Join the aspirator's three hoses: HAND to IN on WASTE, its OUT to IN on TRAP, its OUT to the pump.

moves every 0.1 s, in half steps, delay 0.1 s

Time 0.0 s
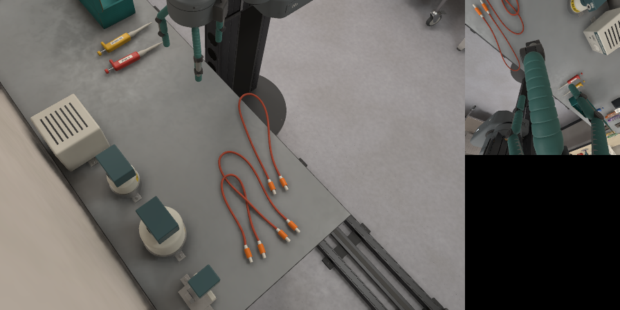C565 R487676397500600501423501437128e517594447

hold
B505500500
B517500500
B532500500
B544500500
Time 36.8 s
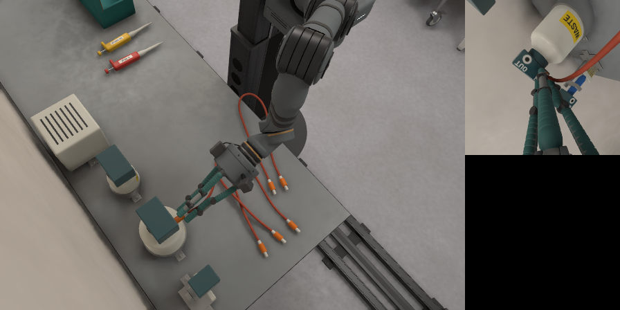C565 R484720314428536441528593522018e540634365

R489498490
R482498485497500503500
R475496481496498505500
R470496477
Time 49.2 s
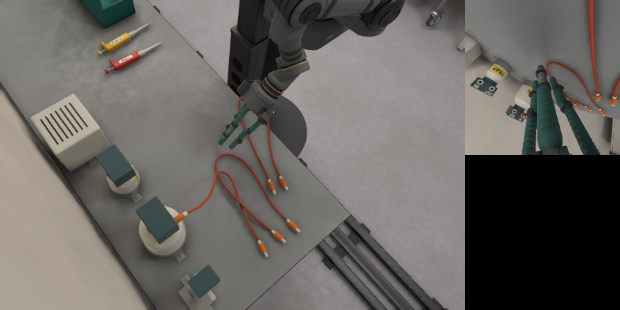C565 R510749379445573460559568543032e541636403

R483532483
R476546477503498499500
R478550479
R485540488501500498500
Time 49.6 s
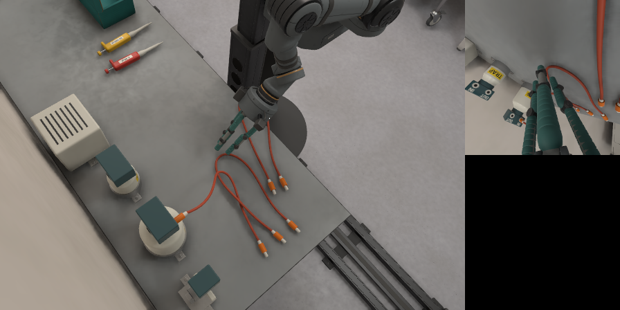C565 R507755376446574460559568544032e539642400

R491528495501500498468
R498518499500500500500
R502512501
R499512504
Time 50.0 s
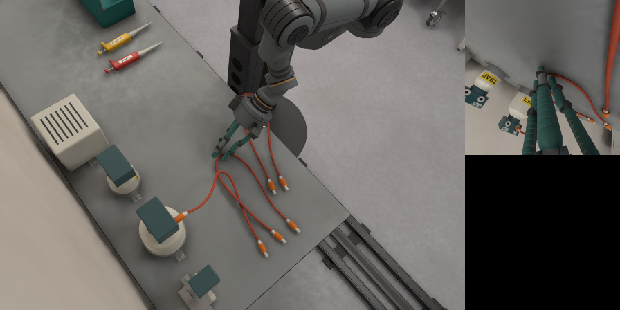C565 R506761374447574459559567545026e536648399

hold
hold
hold
hold
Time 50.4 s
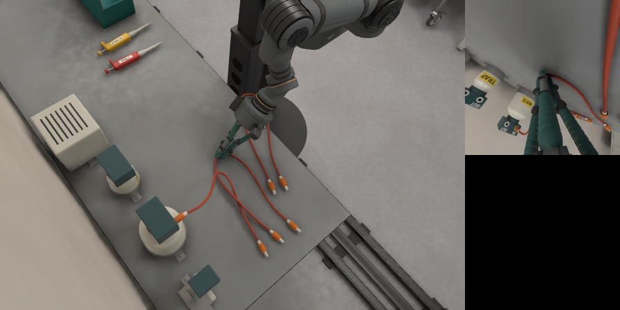C565 R506762374447574459559567545008e536649399

hold
hold
hold
hold
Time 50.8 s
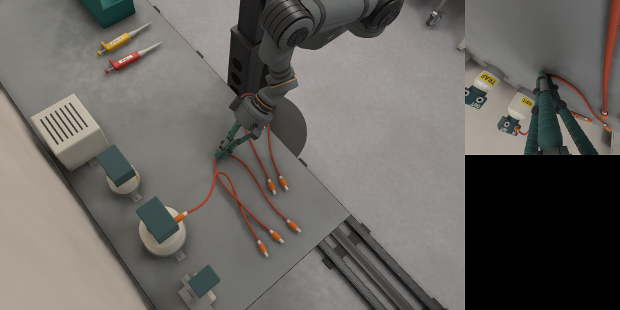C565 R506762374447574459559567545008e536649399

hold
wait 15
R484492516
R470482530
R457472544
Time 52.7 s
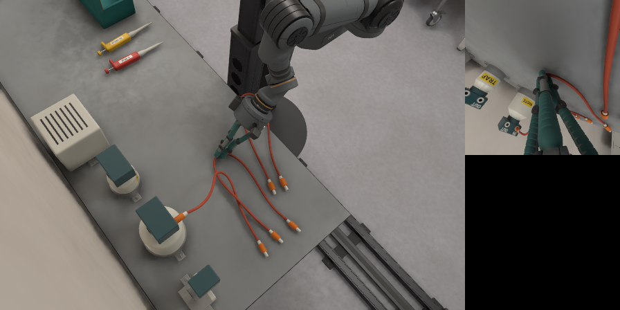C565 R505762375446574460559567545008e535648400

R448466558
R441472566
R436480567
R436488567
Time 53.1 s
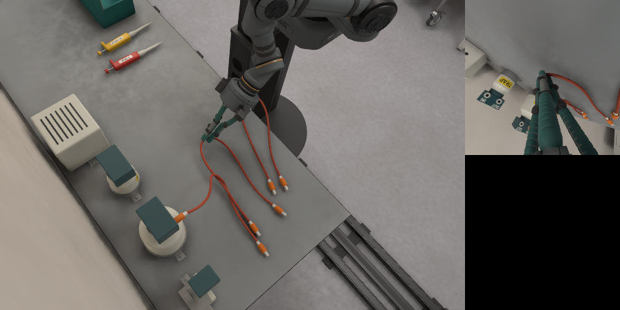C565 R494755386446574460559567544008e526642414

R438494567
R437500569
R436504568
R436504568
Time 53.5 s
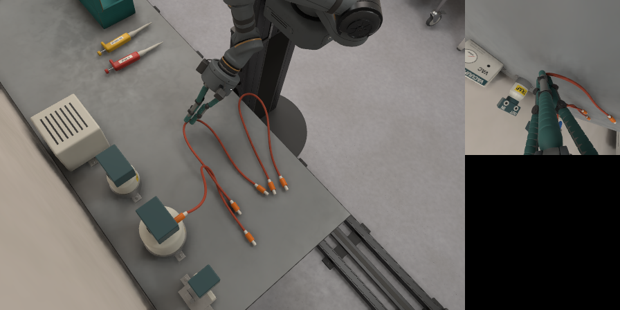C565 R480754401446574459559567544008e517640431

R437504569502500501500
R438508567
R439512565
R439518565
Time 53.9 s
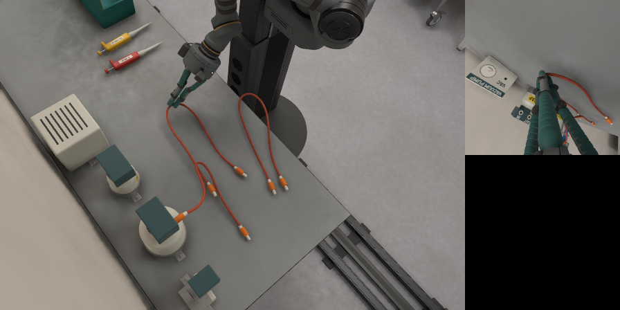C565 R466755415446574460559567545008e510641444

R441522564
R454522552
R465518539
R477512524
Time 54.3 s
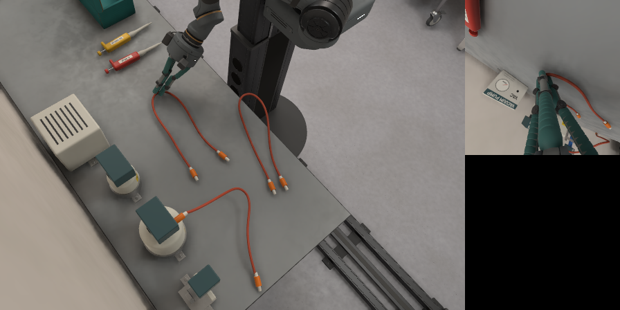C565 R454760429447574459559567545008e502646454

R486508514
R494504506
hold
hold
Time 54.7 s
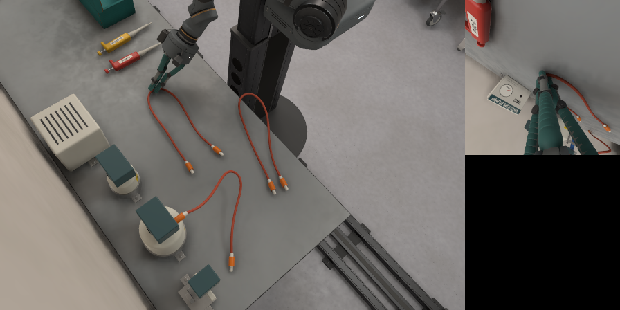C565 R450762432446574459559567545008e500649457

hold
hold
hold
hold
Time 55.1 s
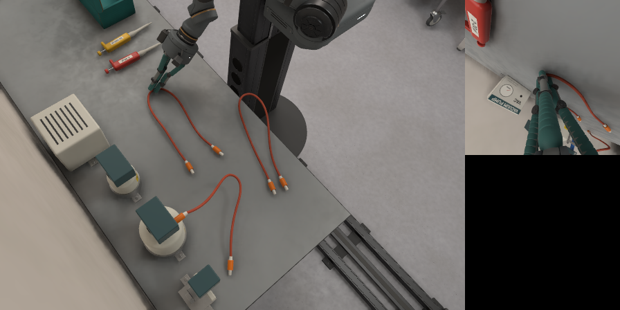C565 R450762432446574460559567545008e500649457

hold
hold
hold
hold
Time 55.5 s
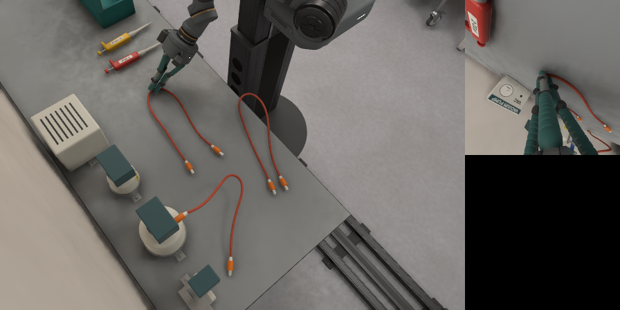C565 R450762432446574460559567545008e500649457

hold
hold
hold
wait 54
R500500500500500500524
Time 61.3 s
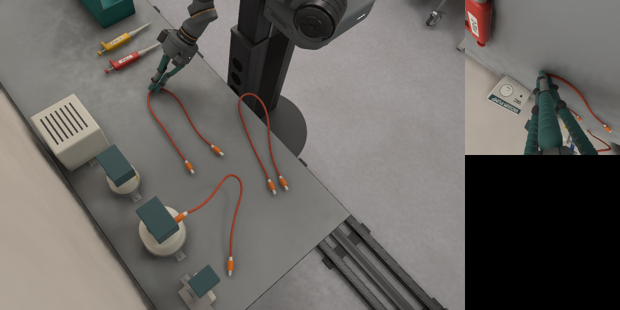C565 R450762432446574460559567545008e500649457

hold
hold
hold
R500502500
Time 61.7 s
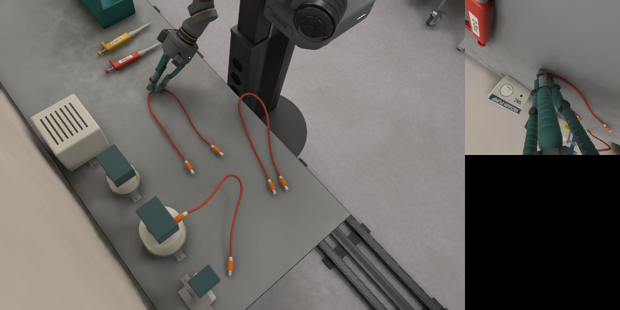C565 R450761432446574460559568545025e500649457

hold
R500502500
R506486500
R516466497
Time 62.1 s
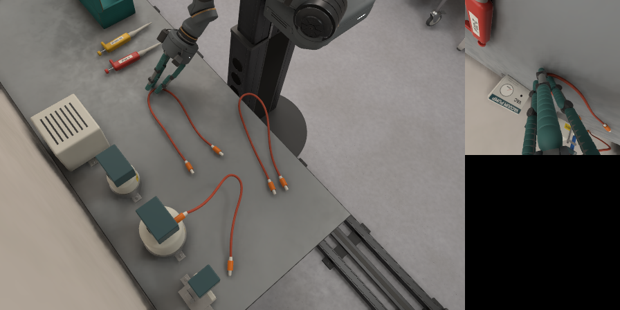C565 R450761432446574460559567544031e500649457

R537458473
R559464442
R570476423
R569488418
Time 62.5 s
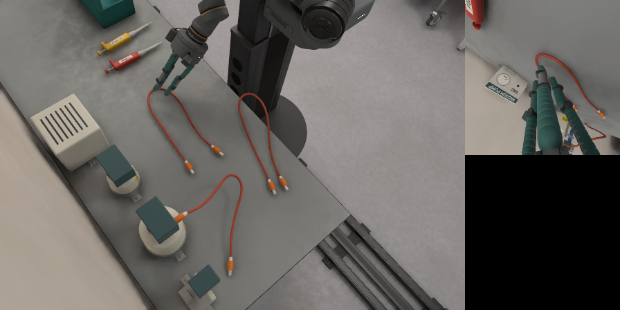C565 R460753424446574460559567545032e506640452

R570492416
R569492418
R570494416
R572494415
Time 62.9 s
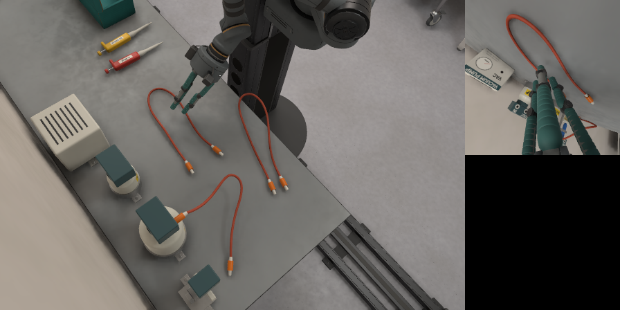C565 R476751406446574460559567545032e514637438

R570494416498500499500
R570492416
R570492416497496501500
R572492415497490503500
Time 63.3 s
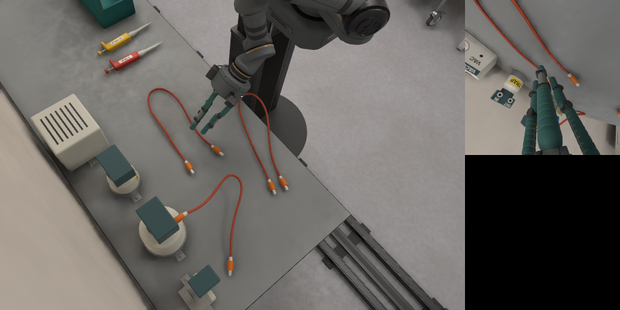C565 R491749388446574459559567545032e524636420

R574494418494486506500
R574492418492482510500
R574492416490476509500
R572492417490474509500
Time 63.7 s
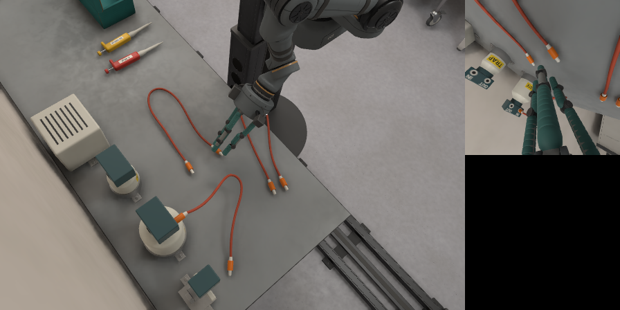C565 R508748370448569450549573548032e537637405

R572492415488474511500
R574492416486474510500
R572492415486472510500
R567494411486472510500
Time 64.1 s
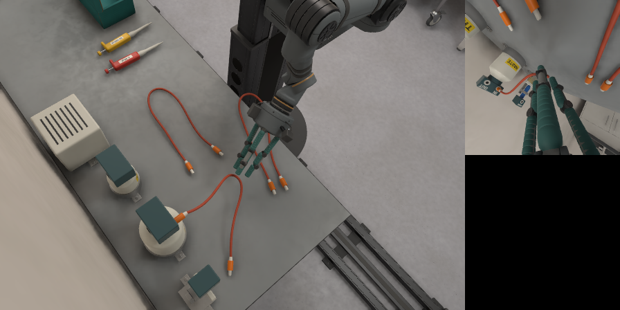C565 R523746352455560434534580549032e549642396

R546500406487474508500
R525506399487474506500
R493514400488476504500
R466522405488478504500
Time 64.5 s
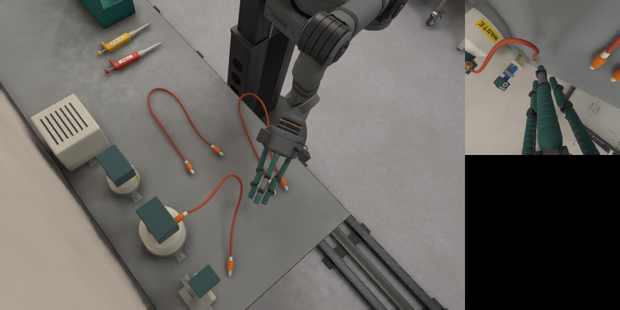C565 R532747331466550421520587546032e556649388

R447524409490482503500
R441524415493486502500
R448522431
R459516447
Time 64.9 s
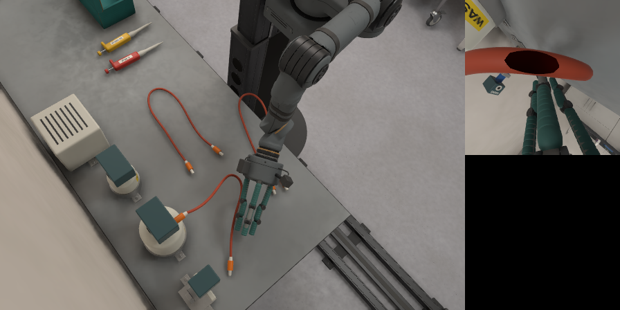C565 R522752311475544414512590542032e548660382

R472510465
R479506480
R486504491
hold
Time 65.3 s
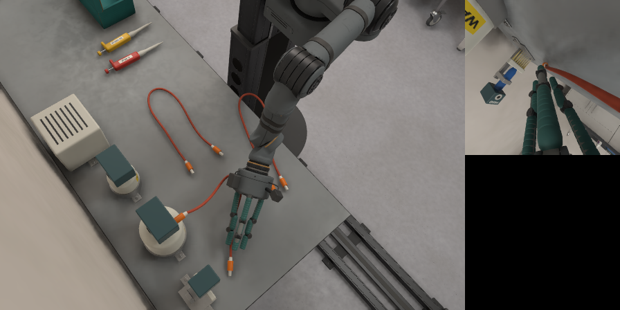C565 R517754303475544414512590542032e545664378

hold
hold
hold
R495506485511498500500
R492510468522496499500
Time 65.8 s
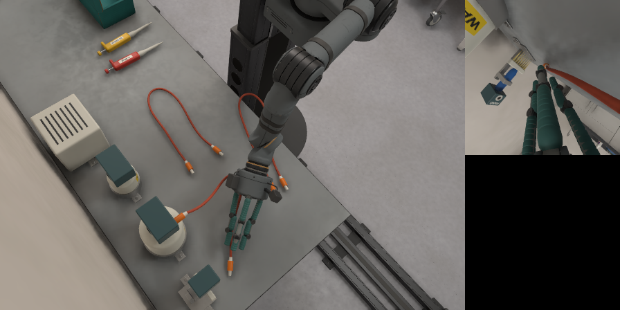C565 R517755303475545414513589543032e545664378

R490516456529496497500
R490520456530496498496
R493522472520498498500
R496522488
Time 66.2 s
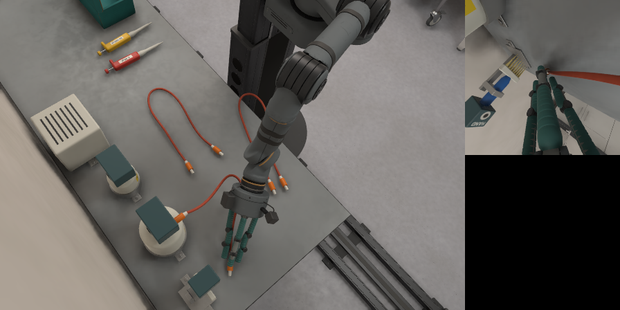C565 R514758294478561424511579560028e545659371

hold
R500504500
hold
R500502500500500500472
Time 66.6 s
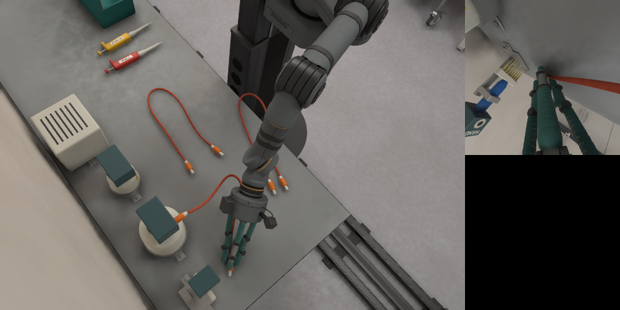C565 R514761293478562425512578561028e545661369

R500500500
hold
hold
hold
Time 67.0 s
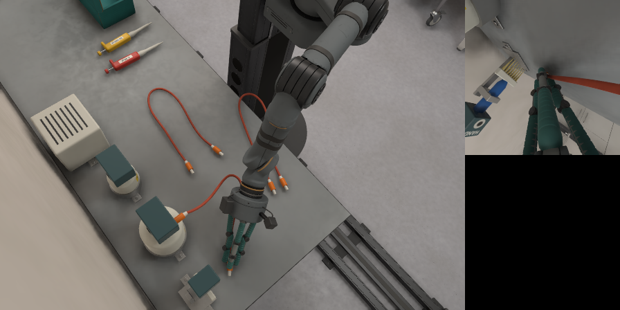C565 R514761293478562425512578561020e545661369

hold
hold
hold
hold
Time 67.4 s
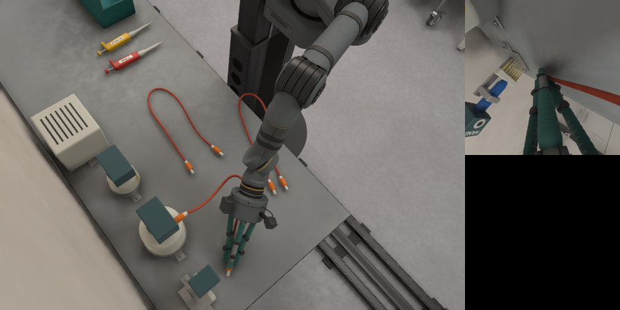C565 R514761293478562425512578561019e545661369

hold
hold
hold
hold
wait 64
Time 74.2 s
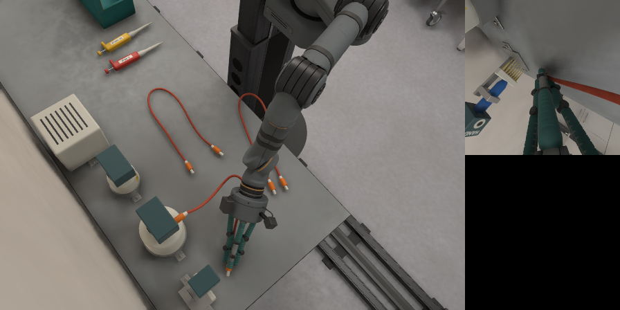C565 R514761293478562425512578561017e545661369

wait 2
R500480500500504500500
R500456500497510501500
R506440502493520502500
R509436503490530503500
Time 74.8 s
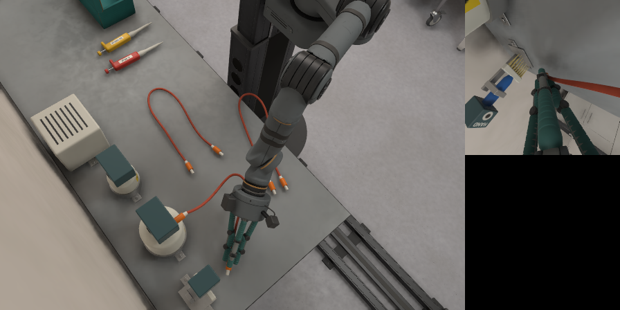C565 R514755293474561425515579559017e547657370

R511438504490536505500
R513444507492536506500
R513446507492536506500
R513448507492536506500
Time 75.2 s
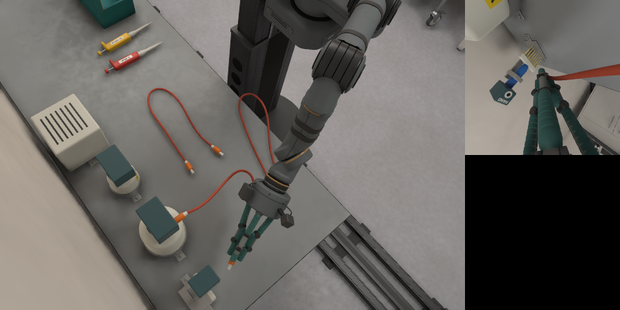C565 R516741294454555430526584548017e562650372

R515446505491536507500
R515444505493536508500
R512438502493538508500
R507436498493534508500
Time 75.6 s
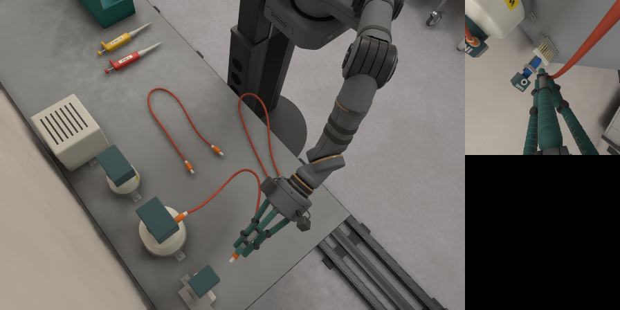C565 R519729296435548441533588535017e576645371

R492450487496524505500
R474468476
R470484477499504502500
R480494484
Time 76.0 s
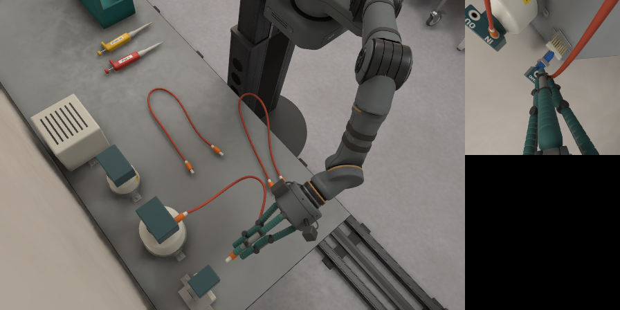C565 R516720292425544451534590528017e581643367

R494498492
hold
hold
hold
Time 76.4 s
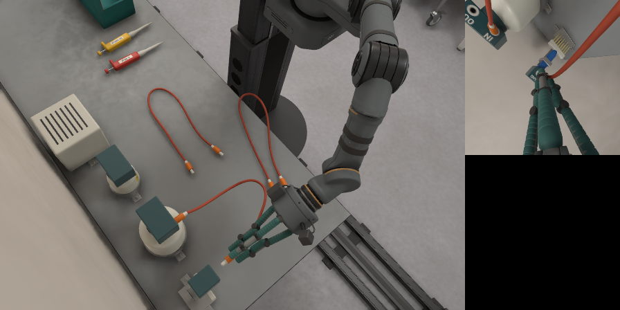C565 R514720291425544450534590528017e580644366

hold
hold
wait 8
R489502488501498498500
R480504478
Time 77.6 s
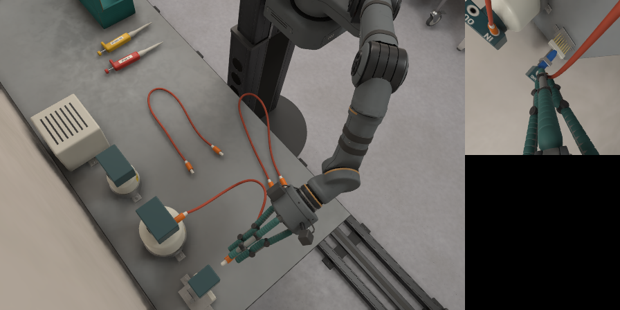C565 R514720290425544450534590528017e580644366

R480504478
R484500484
R489498490
R489500494
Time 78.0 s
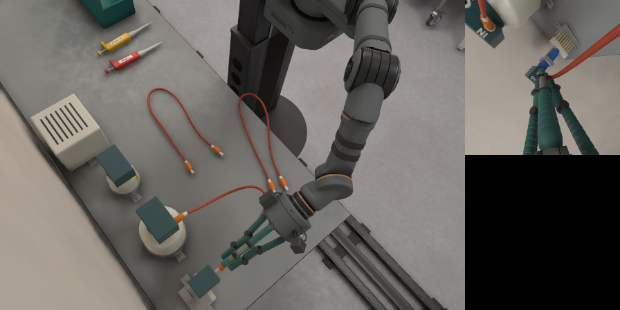C565 R510720286426545450535589528017e576645364

R487500493
R485498495
R485498495
hold
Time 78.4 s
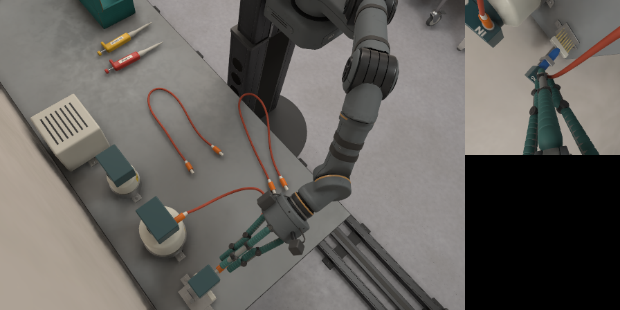C565 R509720285426545450535589529017e575646363

hold
hold
hold
hold
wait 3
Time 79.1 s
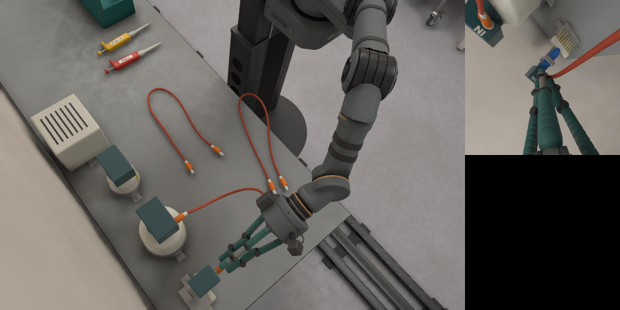C565 R509720285426545450535589529017e574646363

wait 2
R483498494498500499500
R476496489498498499500
R469496487498496499500
R461494484496496501500
R457494485494498504500
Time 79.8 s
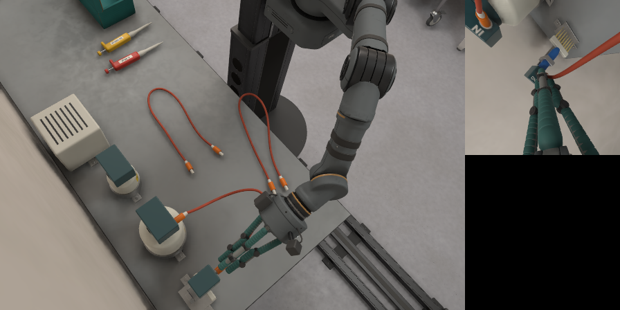C565 R509720285428547448536588530018e573645364

R454492481
R454492481495500507500
hold
hold
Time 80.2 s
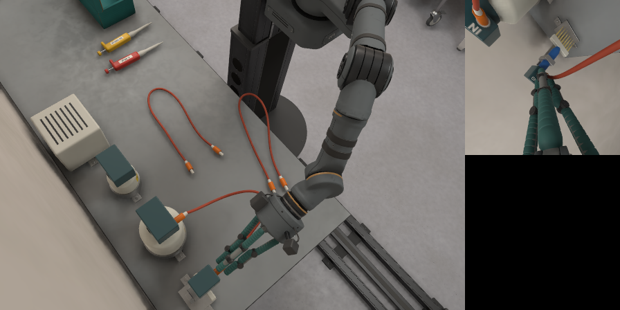C565 R508720284430547446536588530018e571645364

hold
R477496494497502503500
R492498499499500502500
R499500502500500500500
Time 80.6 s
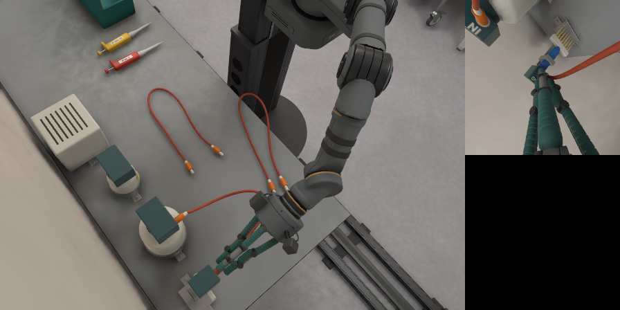C565 R507720284430547446536588530018e571645365

R503502503
hold
hold
hold
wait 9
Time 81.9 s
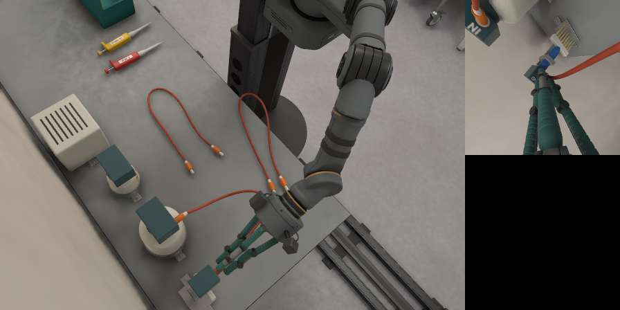C565 R507720284430547445536588530018e572644365

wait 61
R501500503501500498514
R501498504
R511484512
R518466528500498500500
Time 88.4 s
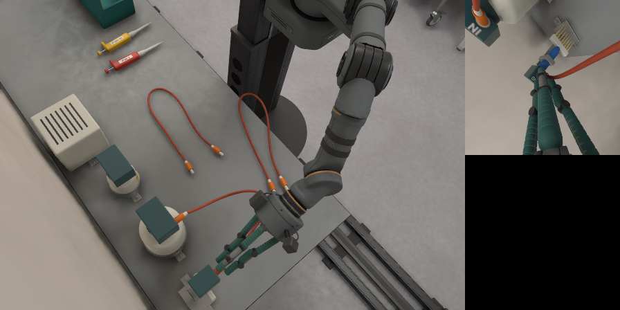C565 R508720285431547446537588530025e572644365

R510458556499494502500
R494460583499490502500e498440567
R478474592499480502500e475446578
R466488590499472502500e454464581
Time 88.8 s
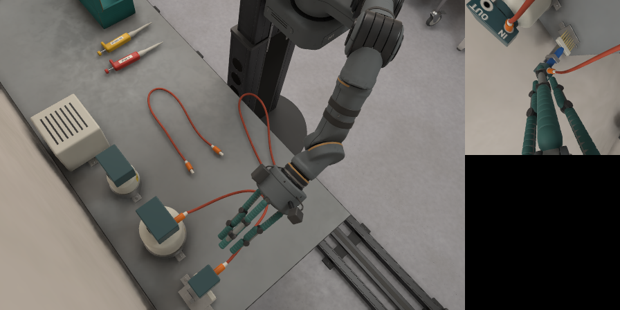C565 R509711298434546440533589532032e574634375

R461498586499468502500
R462500584499466502500
R463502580497464501500
R461506580497462501500
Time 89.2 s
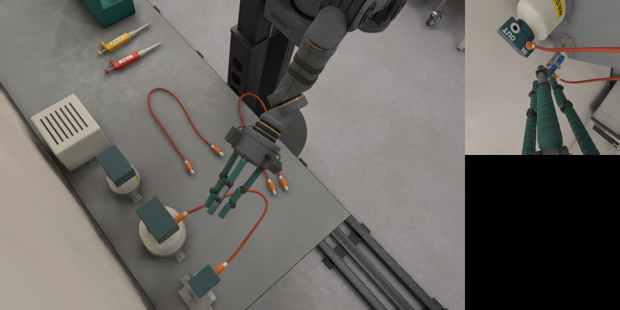C565 R501710317450544426523590537032e562627392

R462510578497460501500
R465514575498460499500
R468522573498460499500
R468526572497460501500
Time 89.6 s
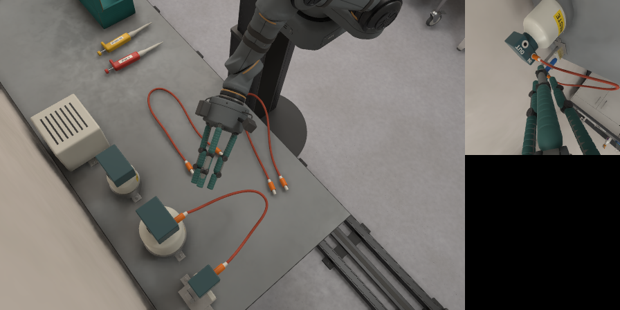C565 R494712333473542414512591541032e542627406

R467532569496460499500
R468536567496460499500
R468540567498460499500
R470542568498460499500
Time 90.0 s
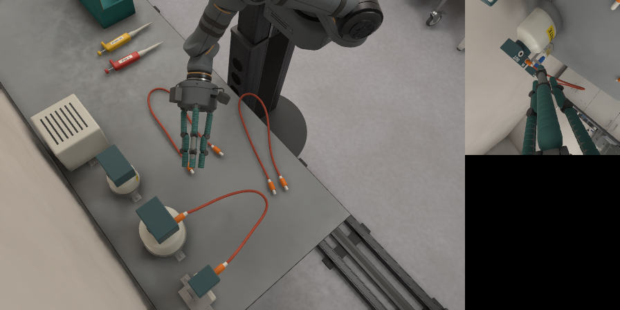C565 R487718348499540408500592540032e519636417

R469544570496462499500
R468548573496462499500
R465552575498462499500
R465558575498462499500
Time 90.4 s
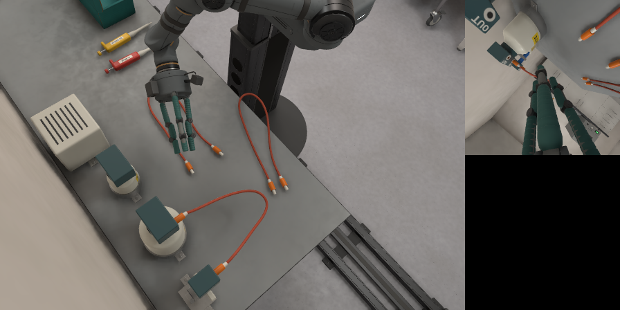C565 R480728363527537411489593535032e498651426

R469572570498468499500
R474588555498476499500
R487586531498484499500e466602518
R495572509e494580506
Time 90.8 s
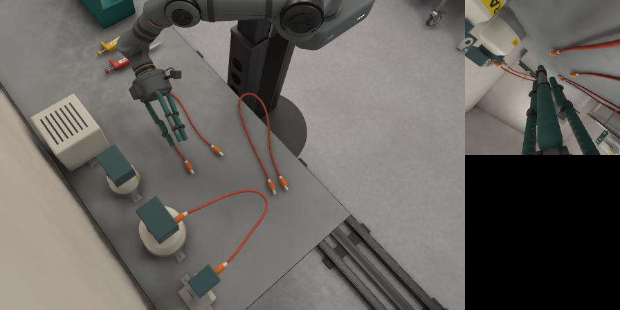C565 R474745376548535419483594530032e479672433

R500552494
R500534494
R499516497
R499506497
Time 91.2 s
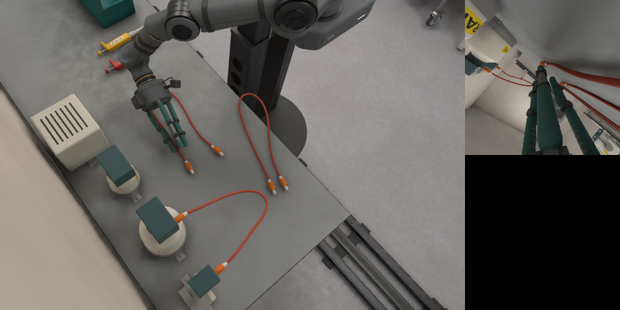C565 R475755376549534420483594530032e478685434

hold
hold
R501500498
R507504486
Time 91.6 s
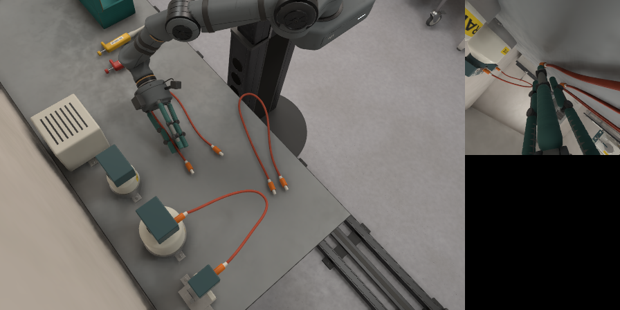C565 R475755376548535420482594530032e478686434

R516510467496502499500
R522518455494504498500
R525522454494502498496
R518520466e514524479
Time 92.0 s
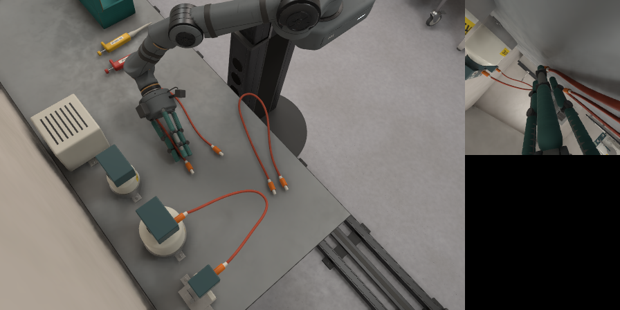C565 R478758369547532418484595528032e480688431

R510518482500502500500e515522488
R505512493e510510495
Re501502498
R499504496500500500472
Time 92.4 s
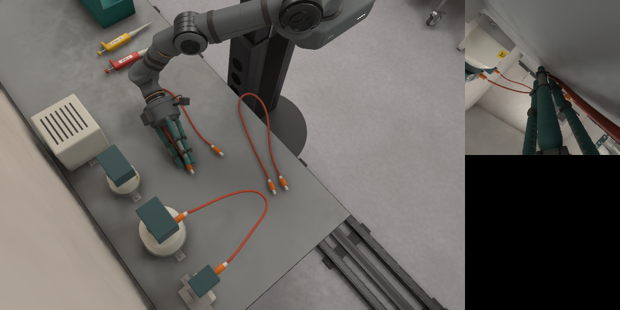C565 R481761365547531417484595527028e482692428

hold
R499504496
hold
hold
